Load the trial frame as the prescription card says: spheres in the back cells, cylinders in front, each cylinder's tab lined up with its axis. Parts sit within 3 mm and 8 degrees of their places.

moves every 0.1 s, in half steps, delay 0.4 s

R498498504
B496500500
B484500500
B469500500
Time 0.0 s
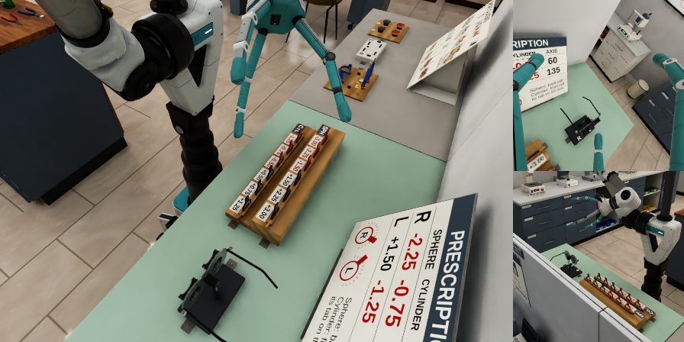C551 R508561325498545411400497500175t500404700i583548700m417548700e440504336

B454500500
B445500500
B440500500
B440500500
B445500500
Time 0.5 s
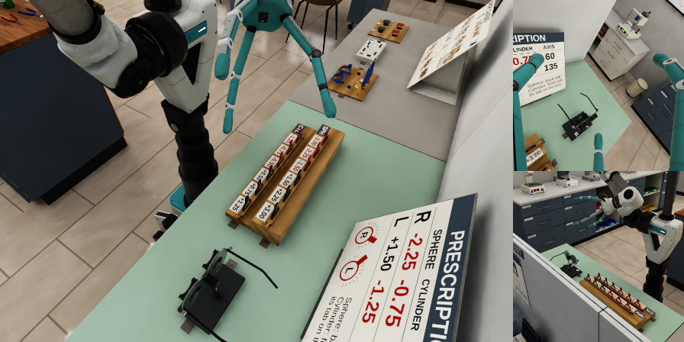C551 R501562329498545411400496500175t500404700i583548700m417548700e434504339

B455500500
B469500500
B485500500
hold
hold
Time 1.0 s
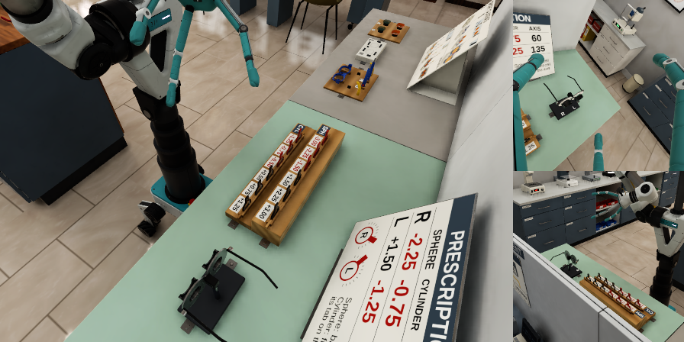C551 R475561345499545411400497500175t500404700i583548700m417548700e410504355

hold
hold
hold
hold
R505504506506500495500t500501500i499499500m501499500
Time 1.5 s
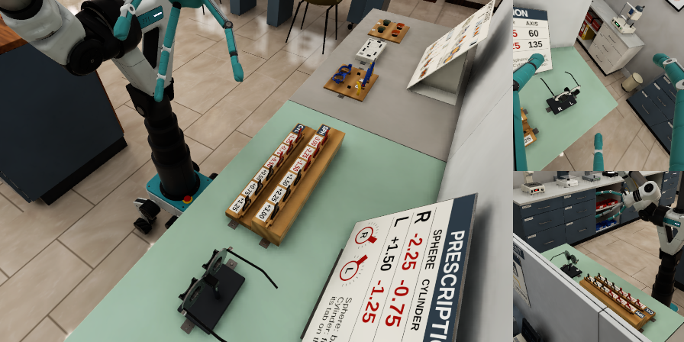C551 R471562348498545411400496500175t500404700i583548700m417548700e403504359

R511508509511500491500t500507500i494497500m506497500
R515512510517500486500t500512500i490494500m510494500
R517514510520500484500t500511500i490495500m510495500
R517514510522502482500t500511500i491495500m509495500
R515514508524502481500t500511500i491495500m509495500
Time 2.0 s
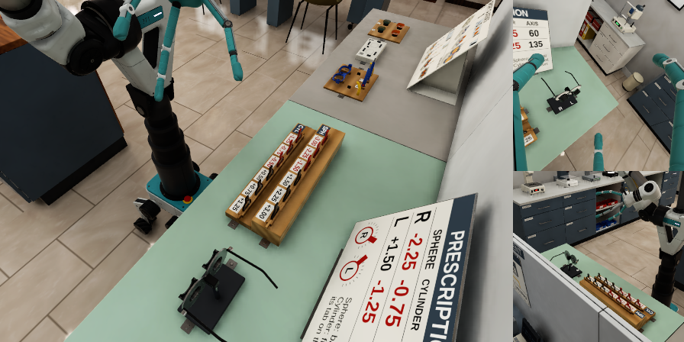C551 R471562348499545411400497500175t500404700i583548700m417548700e403504359

R517514508526502481500t500511500i491494500m509494500
R517514508528502481500t500511500i491494500m509494500
R517514508530504479500t500511500i491494500m509494500e472526467
R517514508532504478500t500500499i499500500m501500500e470526467
R517514508532506478500t500509500i488494500m512494500
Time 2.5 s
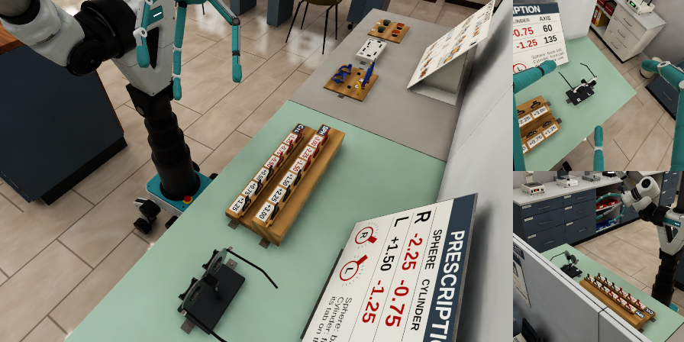C551 R475566350505559420401510502140t500424700i566538700m434538700e401507355

R517514508534506480500t500502500i498500500m502500500
R517514506534506480500t500505500i497498499m503498499
R517514506534506482500i501500500m499500500
R517514506534506482500i499499500m501499500e481548454
R517514508535508484500e487554451
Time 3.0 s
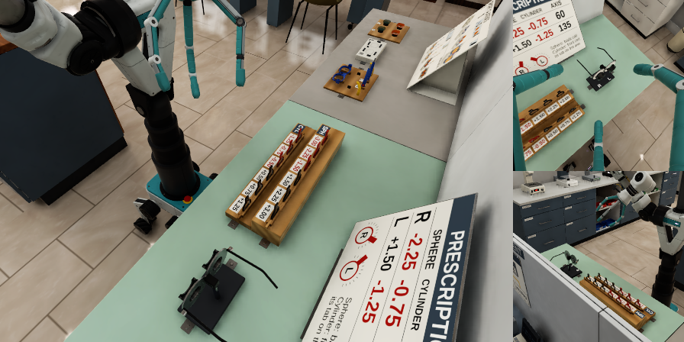C551 R480571352513575435403524509112t500437700i554531700m446531700e396512348

R517516508535508484500e489556453
R517518506533508486500e486550459
R517516506531508487500e482542468
R517516506531508489500e483538474
R517516508529508491500
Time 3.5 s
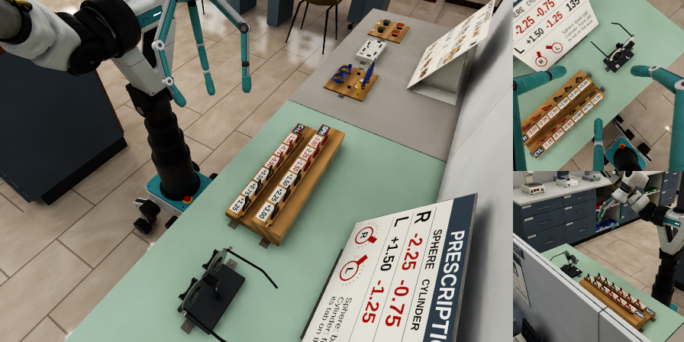C551 R484575354521587455408533521110t500439699i553531700m447531700e393520340

R519518508527508491500
R517516508523506493500
R517514508519506494500
R511508507
R505504506506502497500
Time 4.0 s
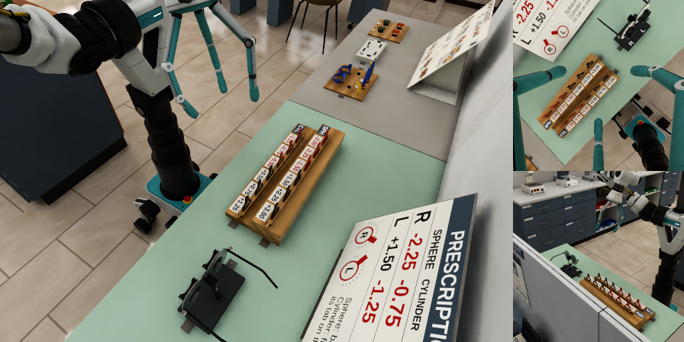C551 R488580356526593474412534534110t500439699i553531700m447531700e390528334

hold
hold
hold
hold
hold
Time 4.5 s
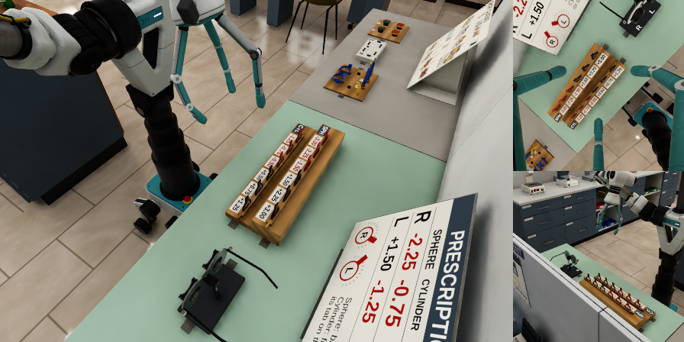C551 R491583357528594483415533541110t500439699i553531700m447531700e390532331

hold
R499496506
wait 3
R511508513500500498500t500503500i498499500m502499500
R526522521502500496500t500508500i494496500m506496500
R542536532501500494500t500512500i490494500m510494500
R550542535501500492500t500512500i490494500m510494500e532500499
R554546538501500492500t500512500i490494500m510494500e536498500
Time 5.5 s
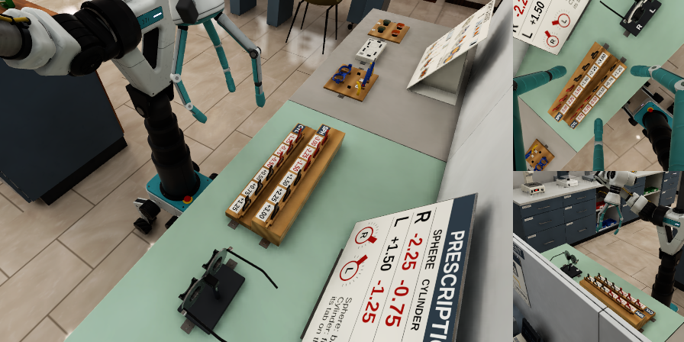C551 R491583358529594484415533541110t500439699i553531700m447531700e390532331

R554544538501502492500t500512500i490494500m510494500
R554546538501502492500t500512500i489494500m511494500
R556546538t500512500i489494500m511494500
R556546538503500494500t500512500i489494500m511494500
R556546538504502496500t500512500i489494500m511494500e555504504
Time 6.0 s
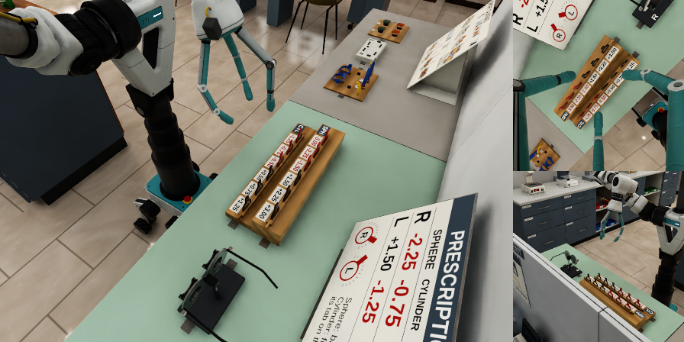C551 R501591364533593484417537541077t500456699i540523700m460523700e396531331

R556546536506502497500t500512500i489494500m511494500e557502508
R556546536506502501500t500501500i498499500m502499500
R556544538506502503500t500509497i488493496m512493496
R558546538507502505500t500502500i497498500m503498500
R558546538507504509500t500505499i494496498m506496498
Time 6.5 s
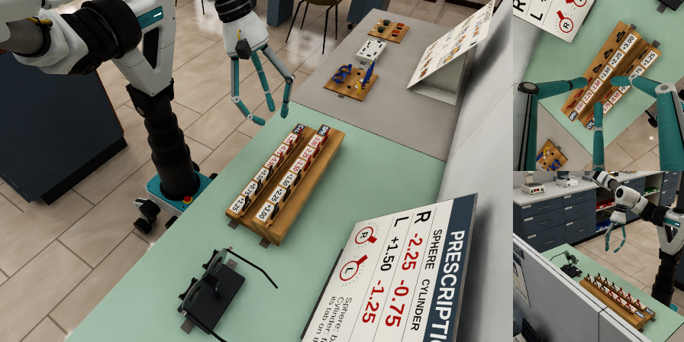C551 R513601371536592485419539543038t500476699i523513700m477513700e409531333

R558544538507504511500t500514496i483490494m517490494
R558544538507504513500t500500501i499499500m501499500e582510531
R560544538508502515500t500507498i490494497m510494497
R560544536508502517500t500492503i509506504m491506504
R560546536506504519500
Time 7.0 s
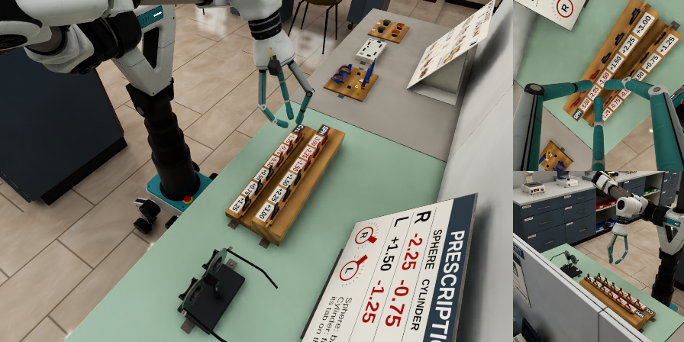C551 R524610378533594489418534546021t500483699i514508699m485508699e425531336

R560548536506504519500
R558550536506504519500
R554552534508504519500e583542545
R550556531506504519500
R543562526506504519500
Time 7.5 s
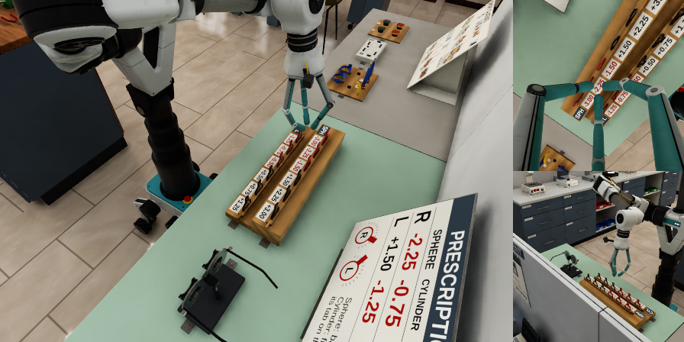C551 R538622386519598494416519550018t500484699i513507699m487507699e444534344

R534566520506502517500
R520562514
R509550507e523528510
R500528504e510514503
hold
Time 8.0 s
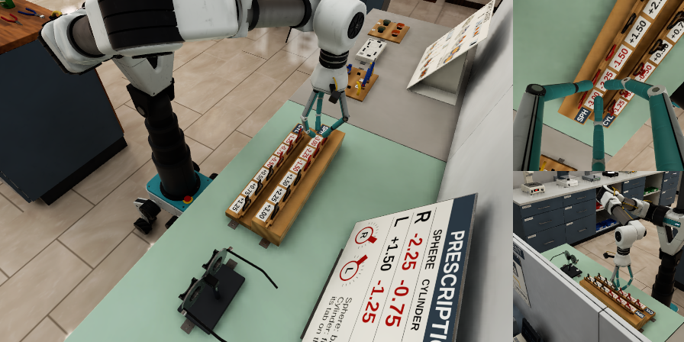C551 R548634393504600499416504554020t500483699i514508699m486508699e462543354

R498502502
hold
hold
hold
R498500502
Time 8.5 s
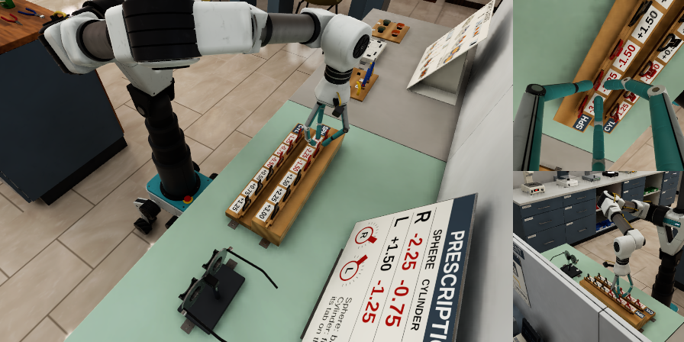C551 R550643394500600500416500554020t500483699i514508699m486508699e467550357

hold
R498502500
R498500502
hold
hold
Rt500502500i498499500m502499500
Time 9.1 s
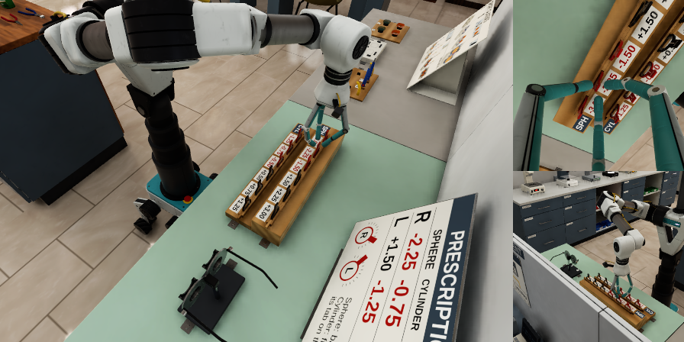C551 R549643394500600500416500554020t500483699i514508699m486508699e467550356

Rt500504500i496498500m504498500
Rt500504500
Rt500504500i496498500m504498500
Rt500504500i496498500m504498500
Rt500504500i496498500m504498500
Rt500504500i496498500m504498500
Rt500499500i496497500m500499500
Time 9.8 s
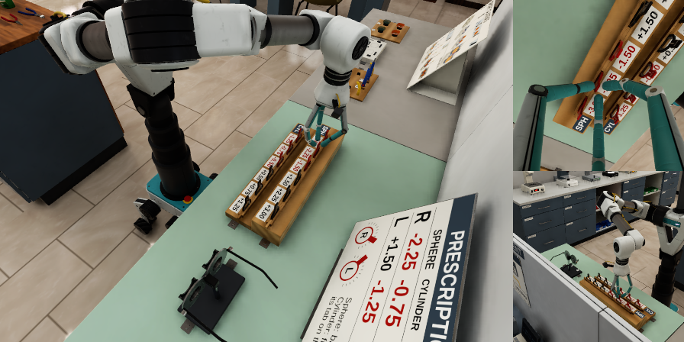C551 R549643394500600500416500554013t500487699i511507699m489507699e467550356

Rt500503499i496497498m504497498
Rt500508497i492494496m509494496
R498496502t500513495i490493494m513492494
R498480502
R496458500i490492495m511492495
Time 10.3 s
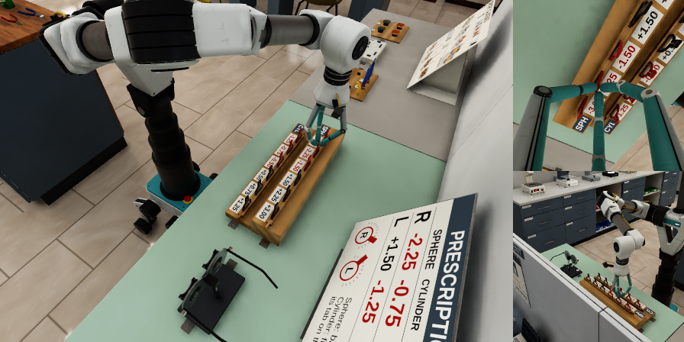C551 R549643394500600500416500554005t500491700i507505700m493505700e467550356

R485434490497500492500e468466483
R469422475496500484500e438450462
R451426455493500471500e403442436
R433440441492500463500e374450417
R422460430489500457500i491491496m510491495e358462411
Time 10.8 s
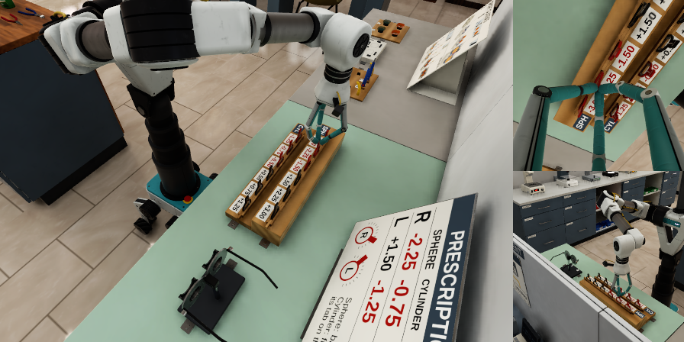C551 R549641393500600500416500554001t500492699i504504698m495504698e467549356

R415472425488500459500
R411480421489500469500
R408486415488500483500e372508435
R408488409489502495500e382514446
R409488405490502501500e385514456
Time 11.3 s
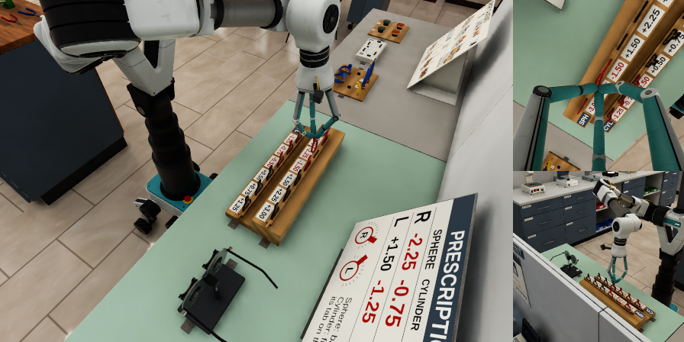C551 R541627383521598495418520553001t500492699i504504698m495504698e446538343

R409488405490502505500m510490495e389520462
R407486405490502505500e390528466
R407488405489502507500e390532470
R407486405489502507500i492491495m509490495e391538474
R409488405489502507500e395542479
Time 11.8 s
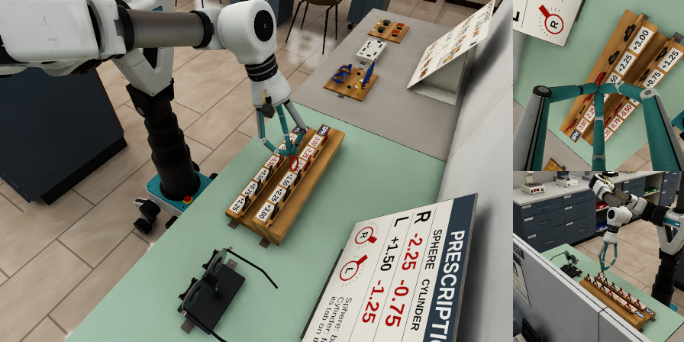C551 R524624366535593488422536551001t500492699i504504699m495504698e418538330

R411486405493502509500e399558479
R413488405500502518500e417560481
R417488404509502527500e438548487
R425494405518502534500i493491496e467528493
R434500411524500536500e487518495
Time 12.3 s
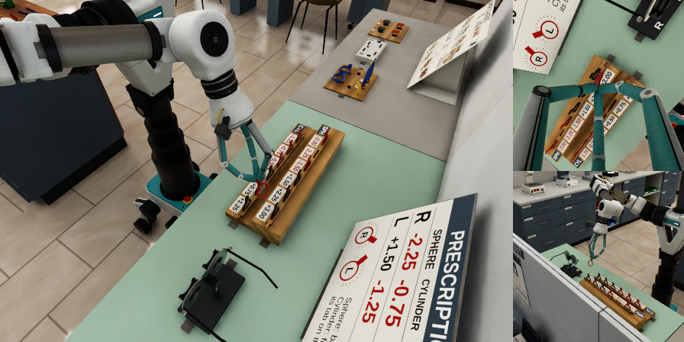C551 R502621342531593480421537550001t500491699i504503698m495503698e395545324

R443516416526500531500e495518494
R453534423523500524500i489493495m512493495e499518494
R470546443514500515500
R488544465507500507500
R498530486
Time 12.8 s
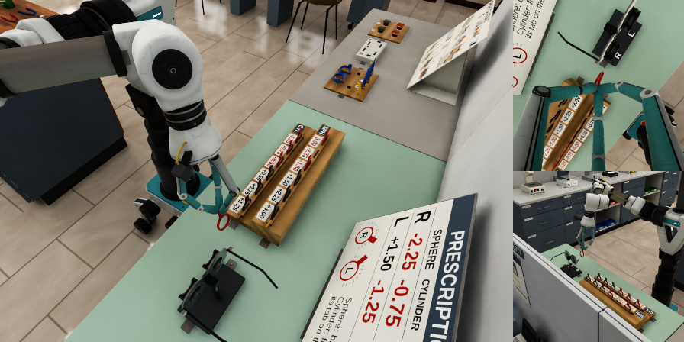C551 R484620321514598488417518552001t500491699i504503698m495503698e383554321

hold
hold
hold
hold
R504498502
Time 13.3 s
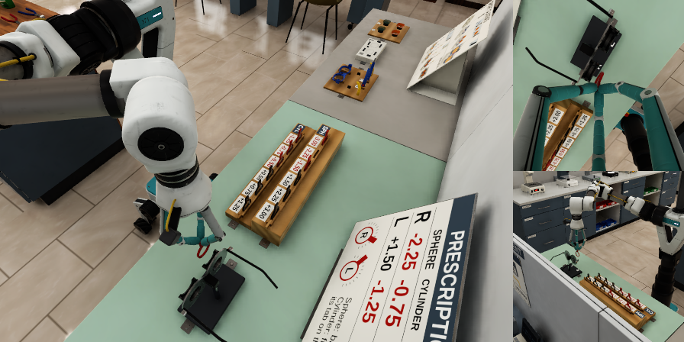C551 R477629310502600499415503553001t500491699i504504698m495504698e383557320

R508498499
R512500497
R512500495
R512500495
R512500495
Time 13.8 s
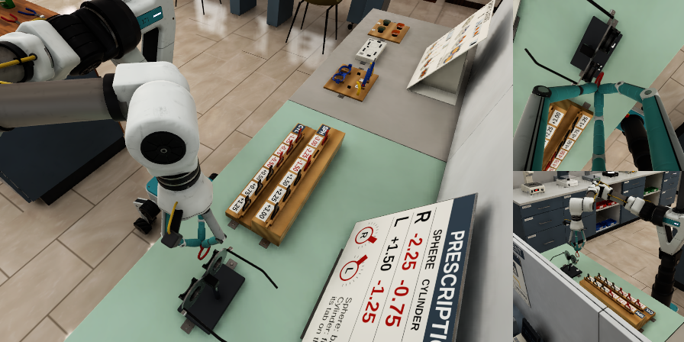C551 R477630310503600499415503553001t500491699i504504698m495504698e384557320

R512500497
R512502497
R510504497
R510506497t500511497i490492495m511491495
R506508499
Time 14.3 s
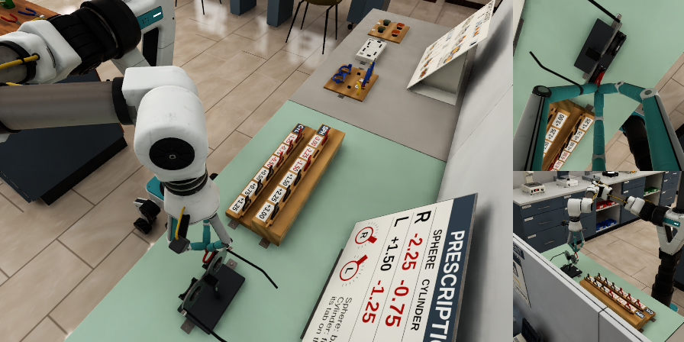C551 R480630308502600499415503553001t500491699i504504698m495504698e386556320

R504510500
R500510502
R498510502
R498512502
R498512502
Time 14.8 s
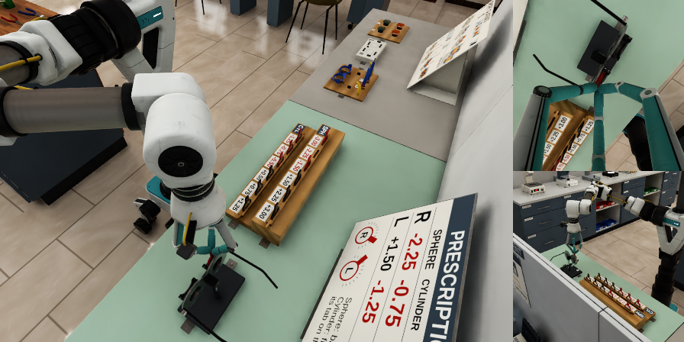C551 R482632307502600499415503553001t500491699i504503698m495503698e389556319

R500508504500500502500
hold
hold
hold
hold
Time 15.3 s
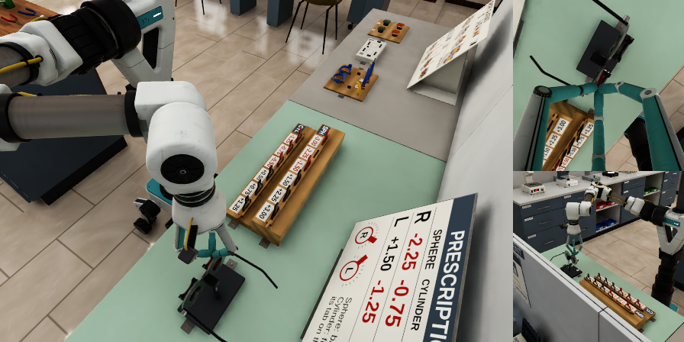C551 R482635307503600499415503553001t500491699i504504698m495503698e389558319

Rt500505498i495495498m506495498
Rt500501500i500500501m500500501
Rt500499500i501500500m499500500
Rt500498500i501500499m499500499
Rt500497500i502500499m498500499
Rt500497500i503501500m497501500
Rt500492500i508504500m492504500
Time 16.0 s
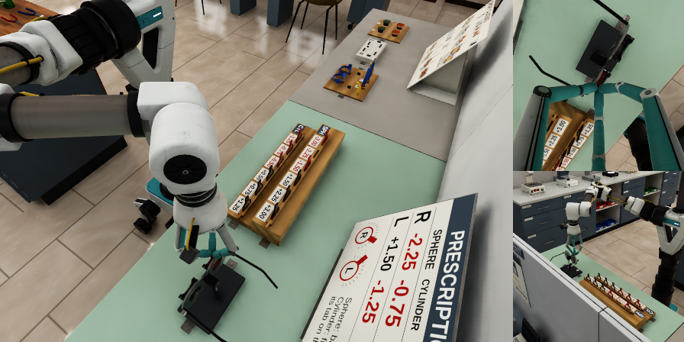C551 R482635307502600499415502553002t500491699i505504699m494504699e390557319

Rt500492501i507503501m493503501
Rt500496501i506502501
hold
R498488504t500502499
R498476504t500501499
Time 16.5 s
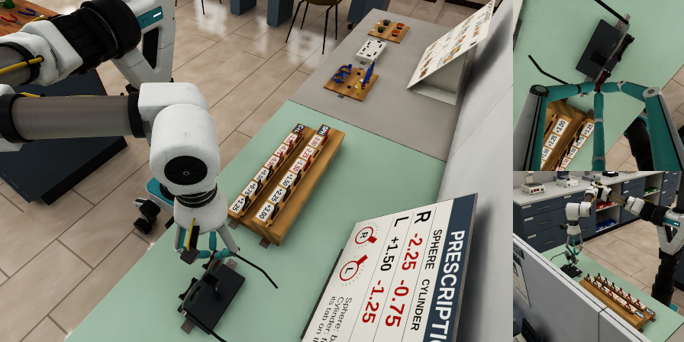C551 R482635307502600499415502553011t500486699i509506698m490506699e390557319

R508466517498500496500
R524466538493500495500
R541474564487500487500
R555484583480500478500
R562496594475500471500e502494502
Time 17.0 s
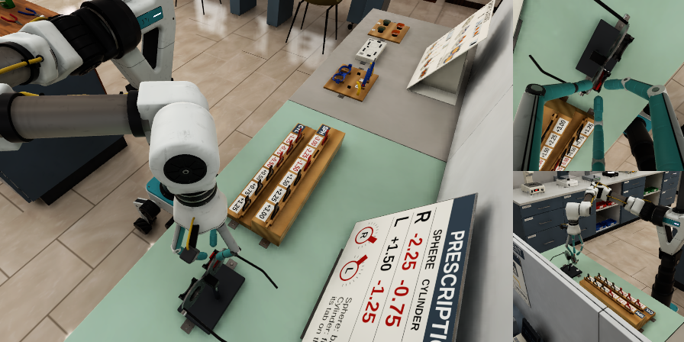C551 R482634307502600499415502553021t500483699i514508699m485508700e389557319

R565504598474500465500
R569508601478500466500
R576512604489500471500
R582512606500498482500e571484506
R586512605507498491500e592474514
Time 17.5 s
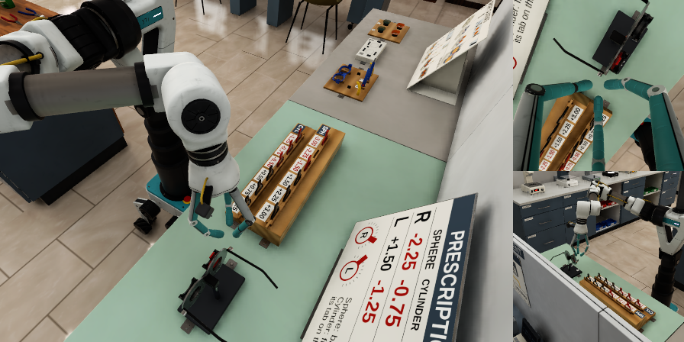C551 R491630318512599488417517552021t500483699i514508699m485508700e391555320

R587510599515498504500
R585510593520498518500
R582510586523500530500
R579512582524500538500
R575518582520500538500e645498561
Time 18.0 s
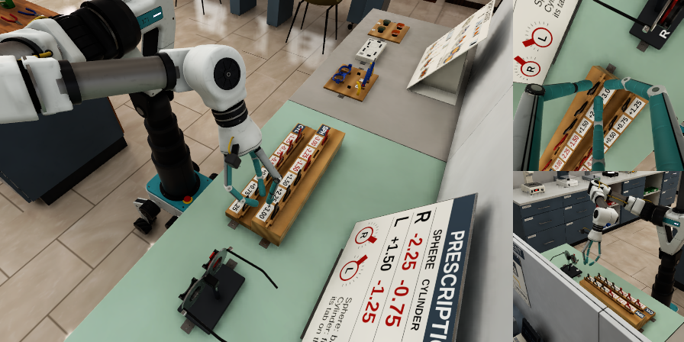C551 R509632339530593480421536550021t500483699i514508699m485508700e403551321

R571528583516498533500e633510562
R556536570510498521500e602518549
R535540546505500512500e561524528
R514532521e527520509
R503518506
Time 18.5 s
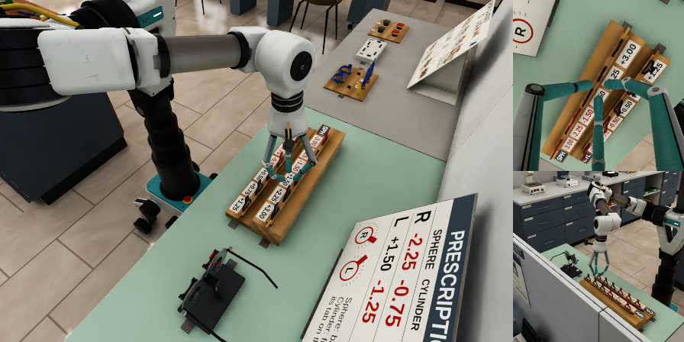C551 R525636358510599495417511554021t500483699i514508699m485508700e433547331

hold
hold
hold
Rt500504500i496498500m505498500
hold
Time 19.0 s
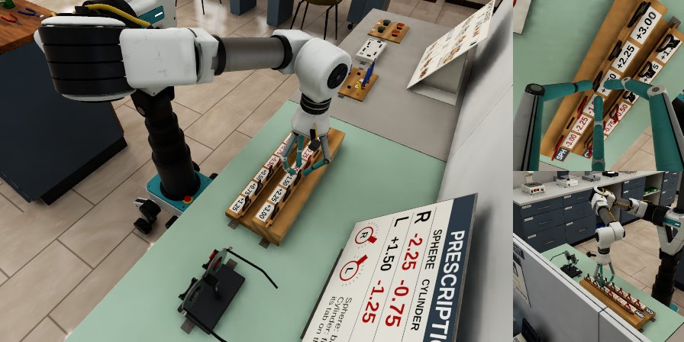C551 R533643367499600500416499554021t500483699i514508699m485508700e448550338

Rt500504500i496498500m505498500
Rt500504500i496498500m504497500
Rt500504500i496498500m504497500
Rt500504500i496498500m504497500
Rt500500501i496497500m505497500
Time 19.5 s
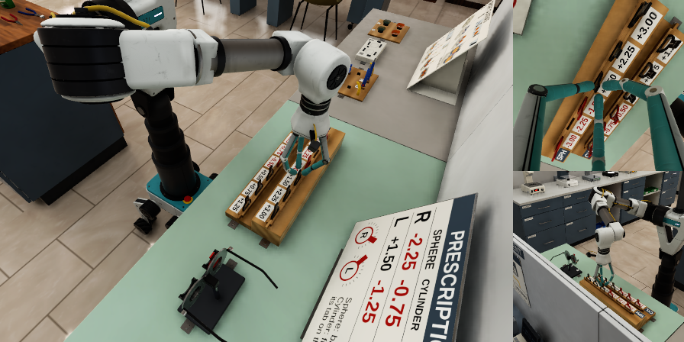C551 R533643367500600500416500554013t500486699i511506699m490506700e448550338

Rt500499500i496497500m500500499
Rt500504498i496497498m505497497
Rt500509496i491495495m509494495
Rt500512496i487493493m514492494
hold
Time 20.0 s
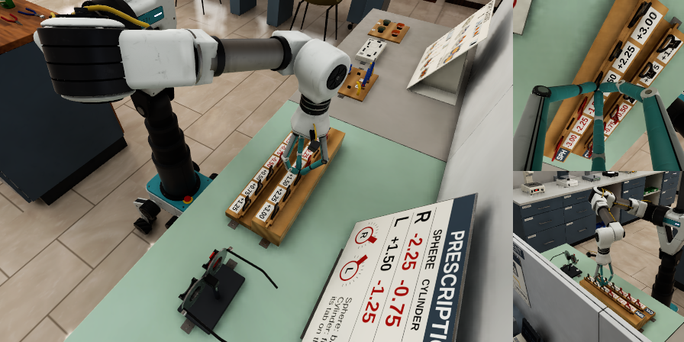C551 R533643367500600500416500554004t500489700i506504700m494504700e448550338

R498488504
R498470504i489493495
R491444495497500494500
R476422482495500487500e444466480
R456420465491500477500e403462462
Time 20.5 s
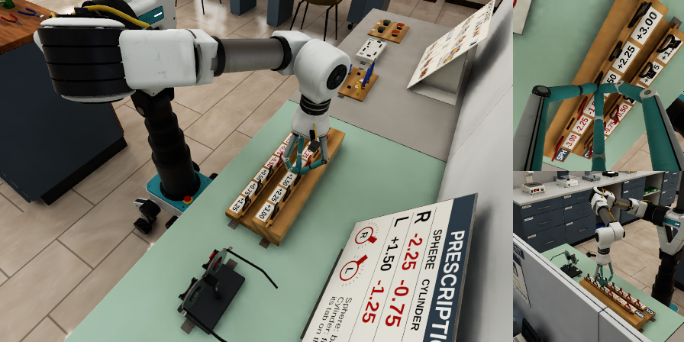C551 R533643367500600500416500554001t500491699i505503699m496503699e448550338

R438428450486500467500e374468451
R425448438482500464500e355488443
R416464429478500462500e341508441
R411472423478500468500e346522448
R407478420482500480500e359532459
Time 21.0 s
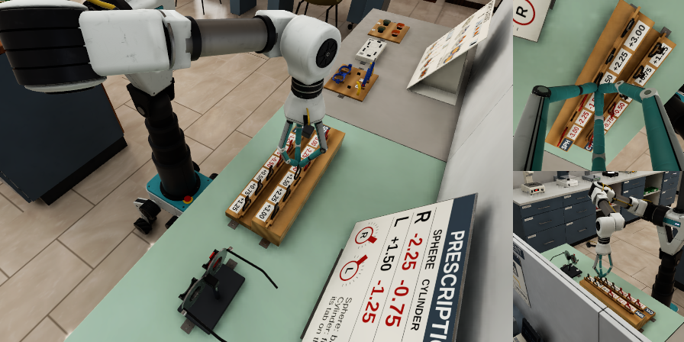C551 R530632364506600497416507554001t500491699i505503699m496503699e440545335

R406480414485502494500e374534469
R408482409488502501500e385538478
R408480407490502505500e392542484
R406480408491502507500e394542489
R405480406491502509500
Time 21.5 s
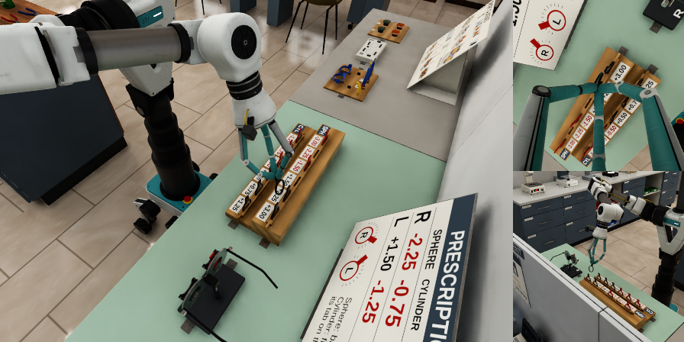C551 R512623346531593483421536550001t500491699i505503699m496503699e408545324

R405482406491502509500
R407482405497502512500
R411484405508502521500
R417488406519502528500e468514503
R428498409528500531500
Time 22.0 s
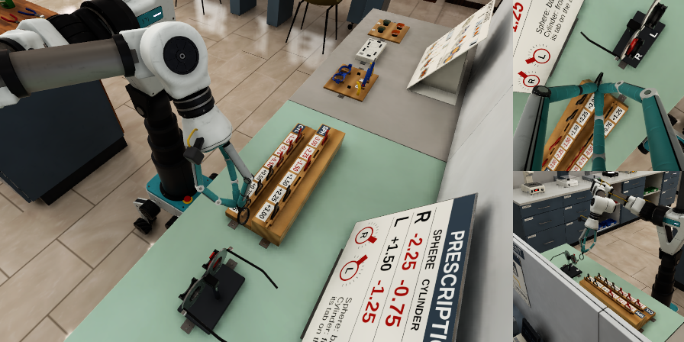C551 R492619325528593476421536549001t500491699i505503699m496503699e385554321

R441516416529500529500
R451540423529500525500
R469556441522500518500
R486558463
R496544482
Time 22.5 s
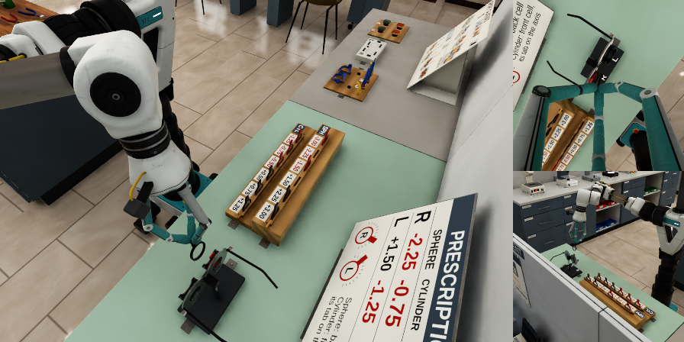C551 R473618305512598486417518552001t500491699i505503699m496503699e373560321

R500524496
hold
hold
hold
R500496504
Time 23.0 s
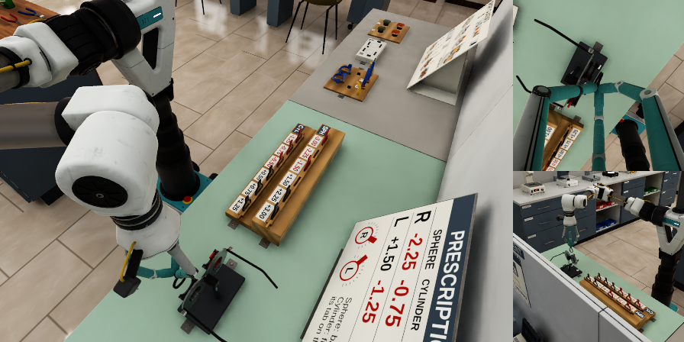C551 R467629295502600499415502553001t500491699i505503699m496503699e376562320

R504498502
R508498499
R512498497
R512498495
R512498495e516502496
R512500495e514504497
R512500495500500502500e516504496
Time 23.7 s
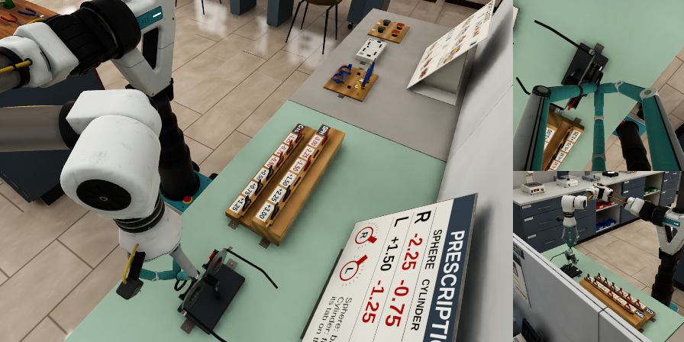C551 R468630295503600498416503553001t500491699i505503699m496503699e377563319

R512502497
R510502497
R508504497
R506506499
R502510502
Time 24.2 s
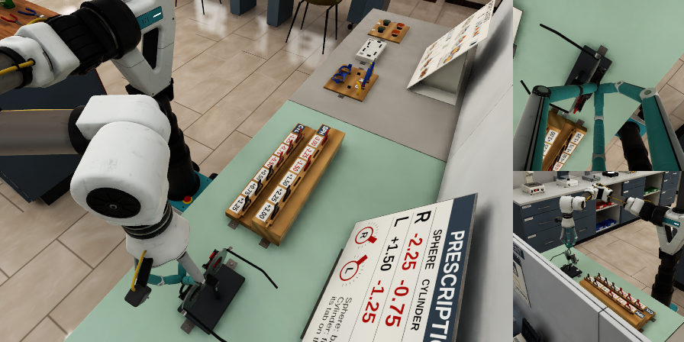C551 R470630293502600499416503553001t500491699i505503699m496503699e380562319

R500512504
R500512502
R500512502
R500510502
R498506504
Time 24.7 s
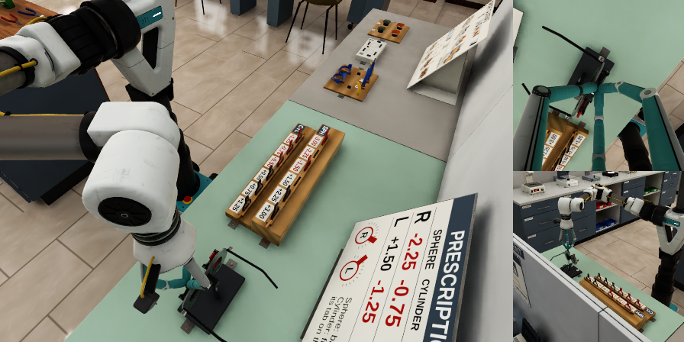C551 R472632292501600499415502553001t500491699i505503699m496503699e383562319

hold
hold
hold
Rt500505498i494496497m506496497
Rt500501500i499500500m500500501
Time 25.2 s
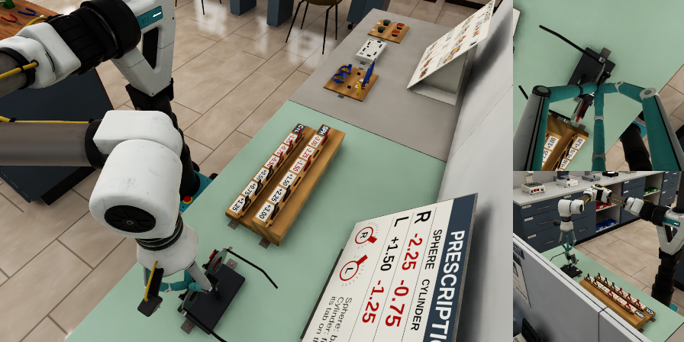C551 R472635292501600499415502553001t500491699i505503699m496503699e383563318

Rt500499500i501500500m499500500
Rt500498500i501501500m499501500
Rt500498500i502501500m498501499
Rt500497500i503501500m498501500
Rt500493500i507504500m492504500
Rt500492500i507503500
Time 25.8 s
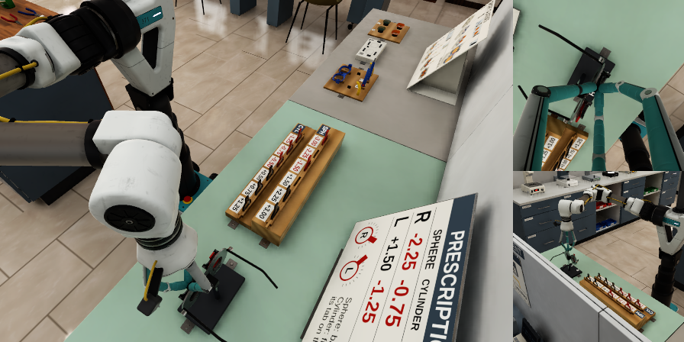C551 R472635292502600499415502553003t500490699i505504699m495504699e382563318

Rt500496500
Rt500501501m497501501
R500490504
R499476506
R506466521498500496500
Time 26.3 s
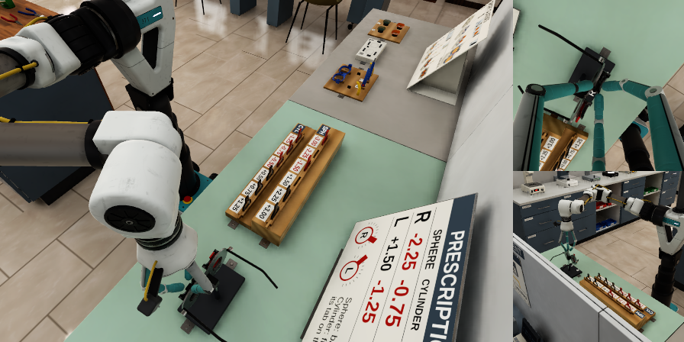C551 R472635292501600499415502553018t500482699i512508699m488508699e382563318

R517464546493500495500
R530476575487500487500e484496504
R541490598478500478500e472502505
R546502610473500471500
R547510616472500465500
